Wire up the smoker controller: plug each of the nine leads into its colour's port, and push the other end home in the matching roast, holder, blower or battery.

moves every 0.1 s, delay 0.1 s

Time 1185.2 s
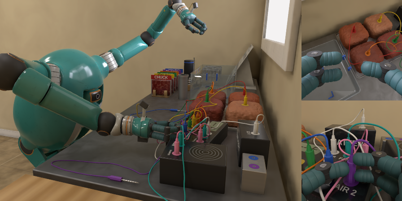C515 R523570422599505486487492401004t500489629i512509631m488510630e410521407 L560498567550566444425500434022t500520630i512480631m488481630e493506644

R501501499t500490502i500511500m500510501
Rt500494501i500506501m500506501
Rt500499499i500502500m500502500
R499500501
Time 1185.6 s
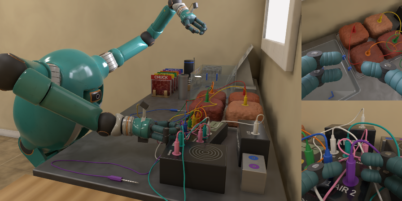C515 R523570422599505486487492401023t500479630i512520630m488519631e410521407 L560498566550566444425500434022t500520630i512480631m488481630e493506644

R493499501m500499500
R485496501
R477486503
R471476505
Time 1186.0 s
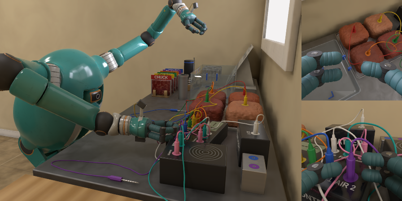C515 R520569422599506486487492401023t500480629i512520630m488519631e406521406 L561498567550566444425500434022t500520630i512480631m488481630e493506644

R475474511502500500500
R486478518505501500500
R499485527511503500500
R508493534518506500500
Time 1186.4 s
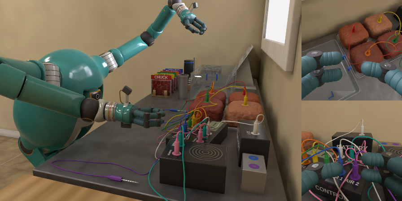C515 R510559427599506486486496401022t500480629i512520630m488519631e393520407 L560497567550566444425500434022t500520630i512480631m488481630e493506644

R511498536523508500500
R510501534525509501500e546489506
R509502531526510501500e546488509
R508502529526511501500e545490512
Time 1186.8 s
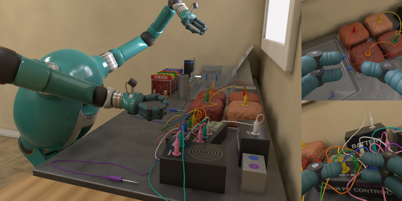C515 R514557442597513478475527407022t500480629i512520630m488519631e409516408 L561498567550566444425500434022t500520630i512480631m488481630e493506644

R508502527526511501500e541491514
R508502525526512501500
R507502524526513501500
R506503524525513500500
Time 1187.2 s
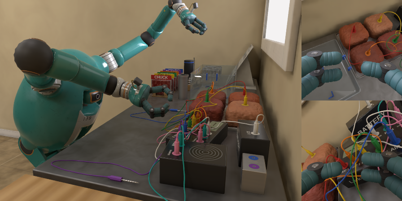C515 R517558453591525468459559431022t500480629i512520630m488519631e427512414 L560498566550566444425500434022t500520630i512480631m488481630e494506644

R506503523525514500500
R506502522525514500500
R506502522524515499500
R506503522524515499500
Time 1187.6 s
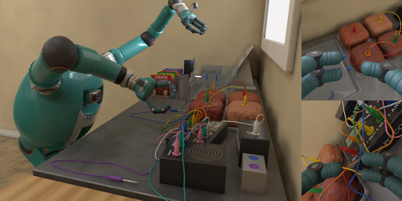C515 R519559462585538462449578463022t500480629i512520630m488519631e441512422 L560498567550566444425500434022t500520630i512480631m488481630e494506644

R506503522524516499500
R505502521524517499500
R505502521523517499500e519501517
R505503521523517498500
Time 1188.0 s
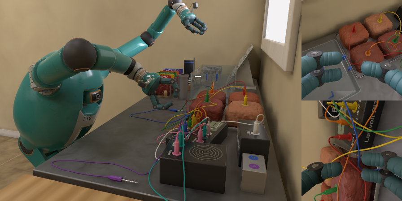C515 R522561473574553459447584512022t500480629i512520630m488519631e451513429 L560498567550566444425500434022t500520630i512480631m488481630e493506644

R505503521522517498500
R504504521522517499500
R504503521522518499500
R504503522522519499500
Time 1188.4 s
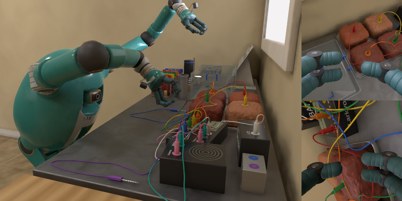C515 R523562482566564460455576548022t500480629i512520630m488519631e459516436 L560498567550566444425500434022t500520630i512480631m488481630e493506644

R504504522522519499500
R504504522521519500500
R504505524521519501500
R504505525521519501500
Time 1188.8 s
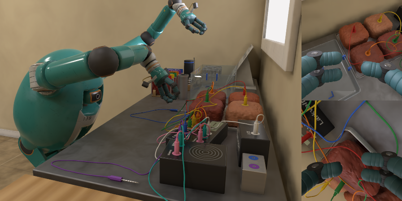C515 R525564491555576466475554580022t500480629i512520630m488519631e465520443 L560498567550566444425500434022t500520630i512480631m488481630e493506644

R503505525520519502500
R502507526520519503500
R502508529520519505500e510510516
R502510531519519506500e510509518
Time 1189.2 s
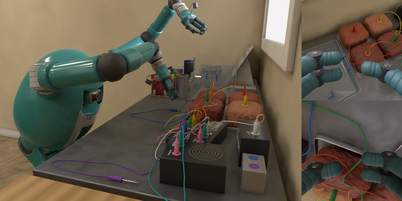C515 R526567504542588478505522597022t500480629i512520630m488519631e470525450 L560498567550566444425500434022t500520630i512480631m488481630e493506644

R501513531516518508500
R499517530514516509500
R499519523511513508500
R499521514508509506500
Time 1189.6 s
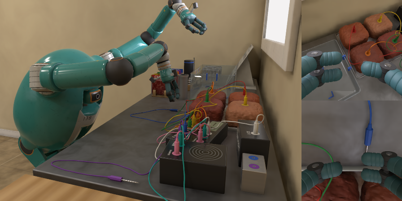C515 R525573518527596492531500595022t500480629i512520630m488519631e474530459 L560498567550566444425500434022t500520630i512480631m488481630e493506644

R499515507504505503500
R500506502502501501500
hold
R500500499500500500500
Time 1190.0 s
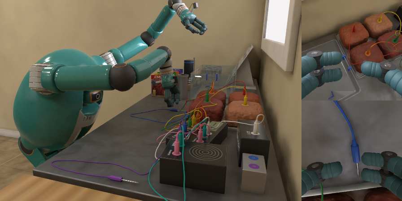C515 R525579523520598497539495592022t500480629i512520630m488519631e476535461 L560498566550566444425500434022t500520630i512480631m488481630e493506644

hold
R500500500
R500501501500499500500
R500503502500498500500
R500505503499497500500
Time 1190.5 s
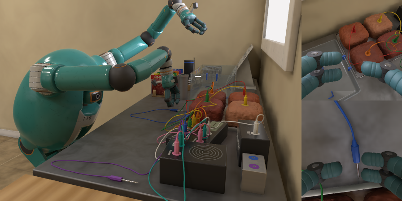C515 R525580523520598497539495592022t500480629i512520630m488519631e476535461 L560498567550566444425500434022t500520630i512480631m488481630e493506644

R499505503499497500500
R499505503500497500500
R500505503500497500500
R500505503500497500500
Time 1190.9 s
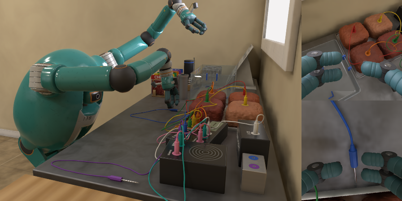C515 R525582524521598497535495594022t500480629i512520630m488519631e476536461 L560498567550566444425500434022t500520630i512480631m488481630e493506644

R500505502
R500505501
R500505500
R500504500
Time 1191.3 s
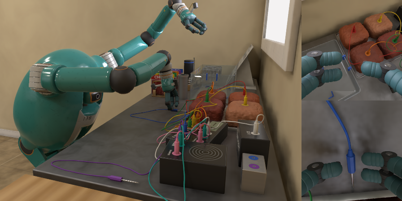C515 R525584525521598498532495594022t500480629i512520630m488519631e476537462 L560498567550566444425500434022t500520630i512480631m488481630e493506644

R500504500
R500504500
R500505500
R500505500
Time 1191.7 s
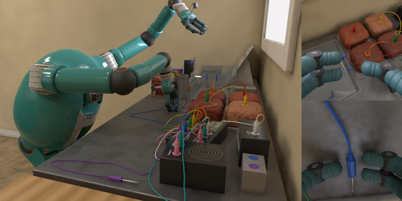C515 R525586525521598498532495594022t500480629i512520630m488519631e476538462 L560498567550566444425500434022t500520630i512480631m488481630e493506644

R500504500
R500500500
Ri500500501
hold
hold
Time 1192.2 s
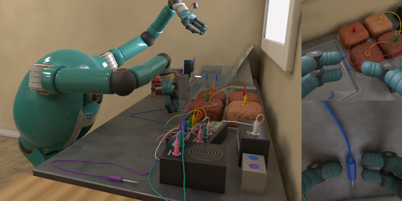C515 R525587525521598498532495594022t500480629i512519630m488519631e476539462 L560498567550566444425500434022t500520630i512480631m488481630e493506644

hold
Ri500500501
Rm500499500
Rt500505500i500495501m500495500
R501501499i500495500
Ri500495500m500495500
Rt500503500i500495500m500495500
Rt500503500i500495500m500495500
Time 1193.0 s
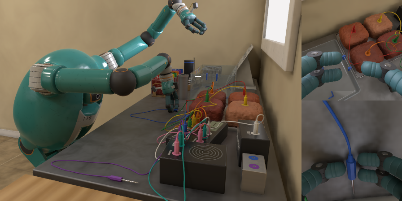C515 R525587525521598498532495594013t500484629i512514630m488514631e476539462 L560498567550566444425500434022t500520630i512480631m488481630e493506644

Rm500495500
Rt500503500i500496501m500495500
Rt500503498i500498499m500497498
Rt500511492i500492495m500491494
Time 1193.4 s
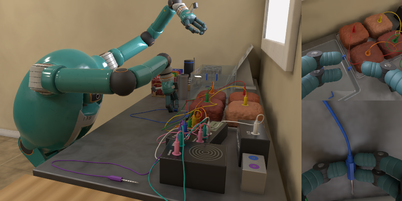C515 R525587525521598498532495594007t500486630i512511630m488510631e476539462 L560498567550566444425500434022t500520630i512480631m488481630e493506644

Rt500517487i500487491m500486490
Rt500518487i500485491m500485490
Rt500516489i500487493m500485491
Rt500513491i500490495m500488493
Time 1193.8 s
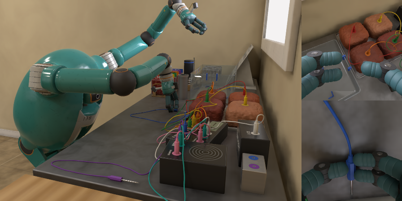C515 R525587525521598498532495594005t500487629i512510629m488510630e476539461 L560498566550566444425500434022t500520630i512480631m488481630e493506644

Rt500507496i500495498m500494497
Rt500500499i500501500m500500501
Rt500498500i500502500m500502500
Rt500497500i500503500m500503500
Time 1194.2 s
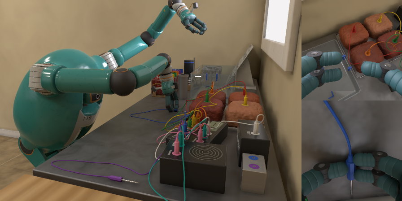C515 R525587525521598498532495594005t500487629i512510630m488510631e476539461 L560498567550566444425500434022t500520630i512480631m488481630e493506644

Rt500496500i500504500m500505500
Rt500496500m500504500
Rt500498500i500504500
hold
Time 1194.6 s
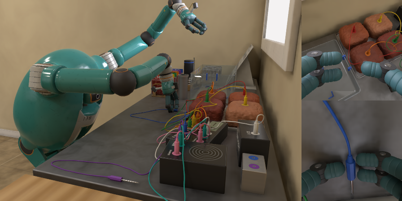C515 R525587525521598498532495594014t500483629i512513629m488514631e476539461 L560498567550566444425500434022t500520630i512480631m488481630e493506644

hold
Ri500501500
R499500500499501498500i500499500
R499499500498504494500
R499499500498504493500
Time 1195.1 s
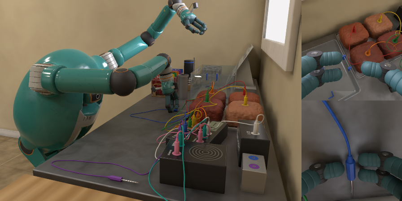C515 R525587525521598498533495594016t500482629i512515629m488515631e476539461 L560498567550566444425500434022t500520630i512480631m488481630e493506644

Ri500500501m500501500
Ri500501501
hold
Rt500501500i500501501m500499500
R501500500500499500500t500505500i500496501m500495500
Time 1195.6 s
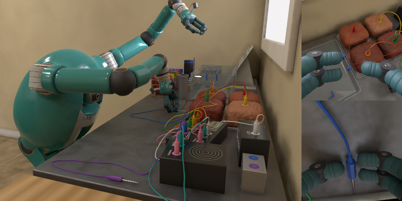C515 R525587525528596495536495593016t500482629i512515630m488516631e476539461 L560498567550566444425500434022t500520630i512480631m488481630e493506644

R502501499500497500500
Rt500505501m500495500
Rt500504501i500496501m500495500
Rt500499500i500500501m500499500
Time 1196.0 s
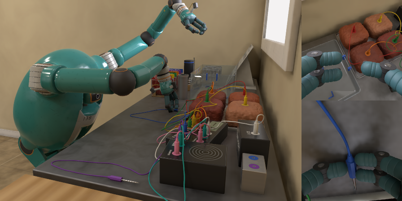C515 R525586524528596496533495594008t500487629i512511630m488512631e476539460 L560498567550566444425500434022t500520630i512480631m488481630e493506644

Rt500506495i500494497m500493496
Rt500514489i500489493m500487491
Rt500519486i500485490m500484489
Rt500518486i500486491
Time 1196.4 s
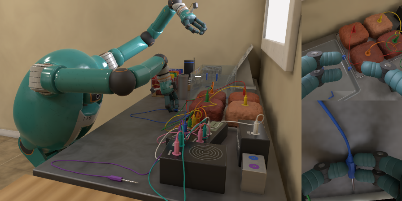C515 R525586524528596496533495594006t500487629i512510630m488511631e476539460 L560498567550566444425500434022t500520630i512480631m488481630e493506644

Rt500520486i500484491m500482489
hold
hold
R500499500500499500500t500519485
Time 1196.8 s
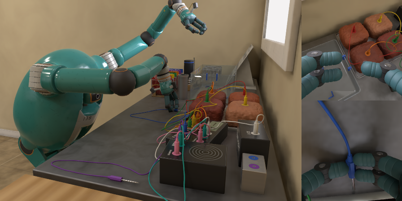C515 R525586524528596496534495594005t500488629i512510630m488511631e476539460 L560498567550566444425500434022t500520630i512480631m488481630e493506644

R500487499500498499500
R500472496499497495500t500518486i500485491m500483489
R500464489498494489500t500515489i500488493m500486491
R502464483497490484500t500514490i500489493m500486492
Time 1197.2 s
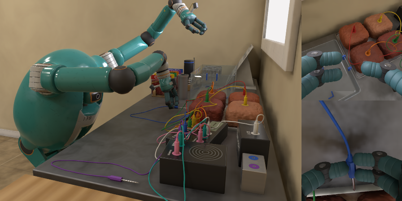C515 R525581524531595496531494595005t500488630i512509630m488511631e475536459 L561498567550566444425500434022t500520630i512480631m488481630e493506644

R503469478495487480500
R503474475492486479500
R503479473489486479500
R504483474487486480500e480490471
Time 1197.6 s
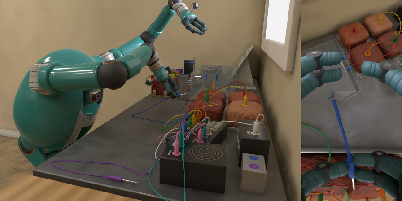C515 R527566514557582497511495599005t500488630i512509630m488511631e469530446 L560498566550566444425500434022t500520630i512480631m488481630e493506644

R504486475485486481500
R504487475483487481500
R504489476482488482500
R504490476480488483500
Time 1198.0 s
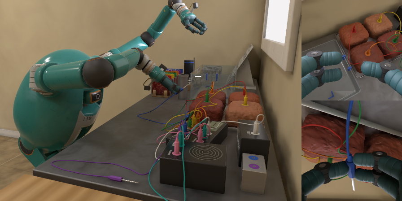C515 R529559505577563497493514599005t500488630i512509630m488511631e460527434 L560498567550566444425500434022t500520630i512480631m488481630e494507644

R504490477479489484500
R504491478478490485500
R505491478477490486500
R505491477477490487500
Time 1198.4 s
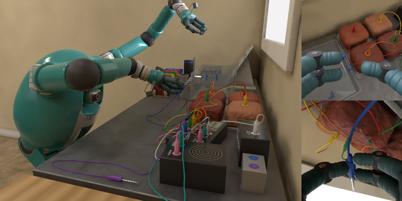C515 R532554493593537496483550585005t500488630i512509630m488511631e451527425 L560498567550566444425500434022t500520630i512480631m488481630e494507644

R504492477476491488500
R504492478475492488500
R505492479475493489500e480495488
R505492478475493490500
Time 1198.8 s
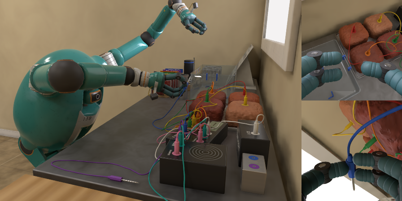C515 R534550484598520500484577562005t500488630i512509630m488511631e442527418 L560498566550566444425500434022t500520630i512480631m488481630e494507644

R505492478474493490500
R504493477473494491500
R504492477473494492500
R505491477473494493500
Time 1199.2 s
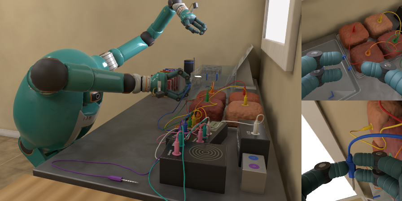C515 R536546474600504507494598520005t500488630i512509630m488511631e433525413 L560498567550566444425500434022t500520630i512480631m488481630e493506644

R505491478473495494500
R505492478473495494500
R505491477473495494500t500515490i500488493
R505492476472496495500
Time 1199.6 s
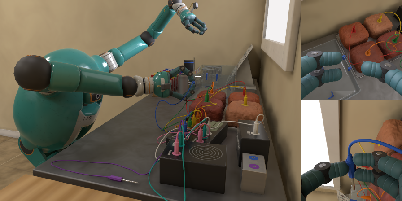C515 R538542464599498515505598478005t500488630i512509630m488511631e424523410 L560498567550566444425500434022t500520630i512480631m488481630e493506644

R505491476472496496500
R505491475472495497500
R505491474472495498500
R505490474473496498500
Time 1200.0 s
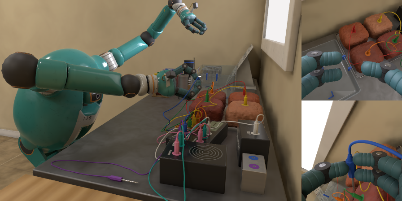C515 R541539453597500523514579440005t500488630i512509630m488511631e418521409 L560498567550566444425500434022t500520630i512480631m488481630e493506644

R506489473473496499500
R507489472472495500500
R507490469472495500500
R507492466473496501500
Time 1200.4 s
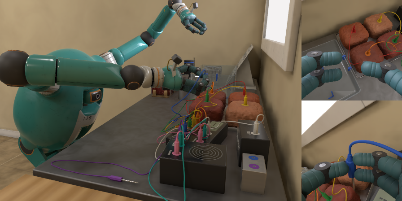C515 R543534441595509529521547414005t500488630i512509630m488511631e415520408 L560498567550566444425500434022t500520630i512480631m488481630e493506644

R507492465476496502500
R507491466479496502500t500516488i500487492m500485491
R506496469483497502500t500515490i500488493
R505500475488498502500
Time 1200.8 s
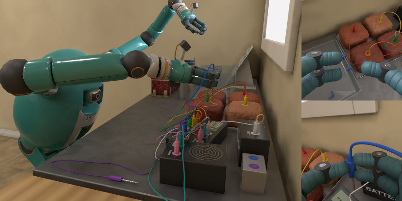C515 R547531426593522529527513405005t500488630i512509630m488511631e418525407 L560498567550566444425500434022t500520630i512480631m488481630e493506644

R503501486494499501500
R501501496
hold
R500500501500500500500
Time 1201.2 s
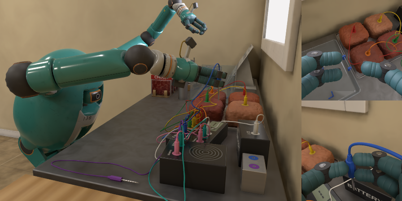C515 R548531419592527529529503404005t500488630i512509630m488510631e420527408 L560498566550566444425500434022t500520630i512480631m488481630e493506644

hold
B500499501
B499496502
B499493503
B498491504
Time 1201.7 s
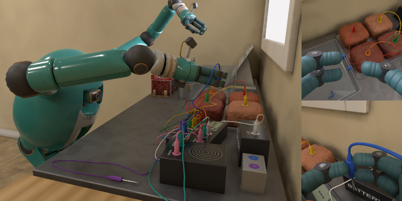C515 R548531419592527529530502405005t500488630i512509630m488510631e420527407 L560498567550566444425500433022t500520630i512480631m488481630e493506644

R500500499 B498489506
B497486507
B497484508
B497481509
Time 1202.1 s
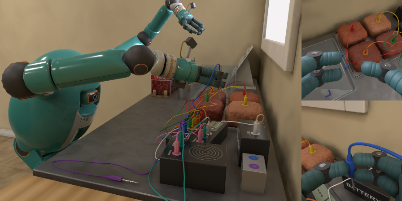C515 R548531417591527531531503405005t500488630i512509630m488510631e420527404 L557498565551566445427500432022t500520630i512480631m488481630e489506641

B496479511
R500500499 B496477512
B496475512
B495473513
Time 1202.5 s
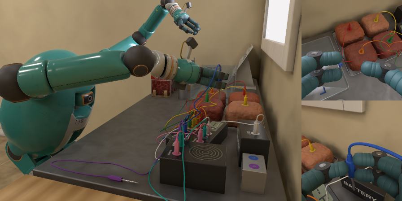C515 R547531414590527534535502406005t500488630i512509630m488510631e420527396 L551498562553566447429500429022t500520630i512480631m488481630e481506636

B494471515
B494469516
B494468516
B494466517
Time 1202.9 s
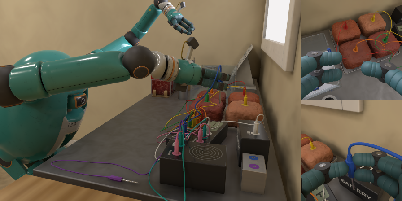C515 R547531409588527538539503408005t500488630i512509630m488510631e421527386 L544498557556566449432500426022t500520630i512480631m488481630e470506629

B494465517
B494464518
B494463519
B494462519
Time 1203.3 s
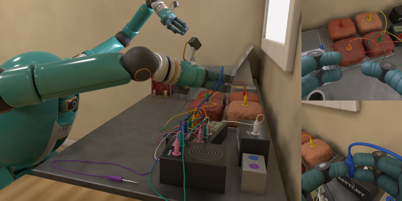C515 R546531404586527543544503410005t500488630i512509630m488510631e422527374 L535498551558566452437500423022t500520630i512480631m488481630e459506619

B493461519
B493461519
B493461520
B493461520
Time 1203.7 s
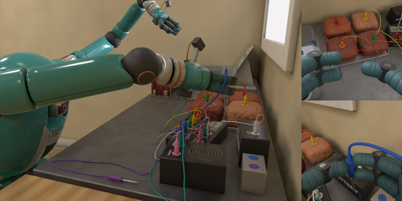C515 R546531397584527548549503413005t500488630i512509630m488510631e424527361 L527498544561566456441500419022t500520630i512480631m488481630e446506607

B493461520
B493461519
B493461519
B494462519
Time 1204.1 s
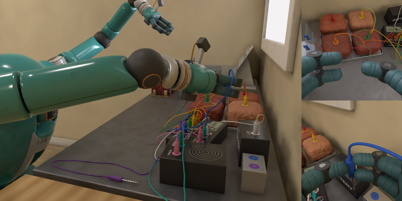C515 R547531392581527552554503416005t500488630i512509630m488510631e427527347 L519498538563566459446500416022t500520630i512480631m488481630e434506595

B494463519
B494464518
B494465517
B494466517
